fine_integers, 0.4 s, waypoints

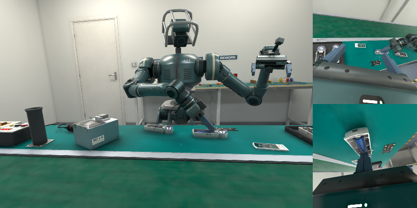R 510 169 800, -3 67 -74, -100 -3 0, 0. L 382 412 1002, 83 -28 -48, -28 -96 8, 110. Base. Camera 1145 102 1019, -96 -23 -19, -23 97 -4
51046,16887,79979,-18301,17720,7039,0,38231,41153,100194,25193,-3074,14654,11000,0,0,0

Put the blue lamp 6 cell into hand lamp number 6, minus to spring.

51019,16752,79056,-18309,17723,7034,489,38233,41156,100181,25193,-3073,14652,11000,2,1,0
